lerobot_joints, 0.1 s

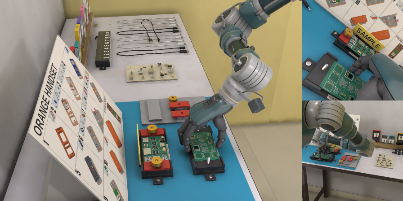R joints 46 24 -82 113 11 -91 83, 445 46 25, 1 0 -100, 100 -1 1, 68, tips 15 6 124, 25 89 125, 6 89 125, -10 41 62, -21 40 56. Torso joints 707. Base. Camera 631 740 616, -7 -84 -54, -100 9 -2
{"j1.pos": 46.0, "j2.pos": 23.7, "j3.pos": -82.4, "j4.pos": 112.9, "j5.pos": 11.2, "j6.pos": -90.8, "j7.pos": 83.4, "grip.pos": 71, "thumb_x.pos": 15.4, "thumb_y.pos": 5.9, "thumb_z.pos": 124.5, "index_x.pos": 24.6, "index_y.pos": 88.6, "index_z.pos": 125.3, "middle_x.pos": 6.3, "middle_y.pos": 88.8, "middle_z.pos": 125.1, "ring_x.pos": -9.7, "ring_y.pos": 40.8, "ring_z.pos": 62.0, "little_x.pos": -21.5, "little_y.pos": 39.5, "little_z.pos": 56.5, "t1.pos": 707.1, "forward.pos": 0.0, "left.pos": 0.0, "turn_left.pos": 0.0}

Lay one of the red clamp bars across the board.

{"j1.pos": 46.0, "j2.pos": 23.8, "j3.pos": -82.4, "j4.pos": 112.9, "j5.pos": 11.2, "j6.pos": -90.8, "j7.pos": 83.3, "grip.pos": 73, "thumb_x.pos": 15.4, "thumb_y.pos": 5.4, "thumb_z.pos": 124.4, "index_x.pos": 23.6, "index_y.pos": 89.3, "index_z.pos": 125.2, "middle_x.pos": 6.3, "middle_y.pos": 89.2, "middle_z.pos": 125.1, "ring_x.pos": -9.7, "ring_y.pos": 40.8, "ring_z.pos": 64.5, "little_x.pos": -21.5, "little_y.pos": 39.5, "little_z.pos": 58.9, "t1.pos": 707.1, "forward.pos": 0.0, "left.pos": 0.0, "turn_left.pos": 0.0}
